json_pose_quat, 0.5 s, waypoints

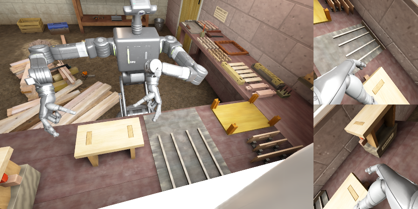R 529 -403 230, 49 70 -52, 49 -71 -51, 96, tips 16 -12 123, 23 104 125, 6 106 126, -10 40 66, -22 39 59. L 535 -44 234, 43 -70 -57, -41 -72 56, 96, tips 15 12 123, 24 -106 124, 6 -106 126, -10 -40 66, -21 -40 59. Base. Camera 983 -146 792, -64 22 -73, 24 97 8
{"right": {"position": [0.529, -0.403, 0.230], "rotation": [0.351, -0.860, -0.142, -0.342], "gripper": 0.096, "thumb": [0.016, -0.012, 0.123], "index": [0.023, 0.104, 0.125], "middle": [0.006, 0.106, 0.126], "ring": [-0.010, 0.040, 0.066], "little": [-0.022, 0.039, 0.059]}, "left": {"position": [0.535, -0.044, 0.234], "rotation": [0.358, 0.879, -0.114, 0.293], "gripper": 0.096, "thumb": [0.015, 0.012, 0.123], "index": [0.024, -0.106, 0.124], "middle": [0.006, -0.106, 0.126], "ring": [-0.010, -0.040, 0.066], "little": [-0.021, -0.040, 0.059]}, "base": [0.000, 0.000, 0.000]}

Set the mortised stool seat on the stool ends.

{"done": true}
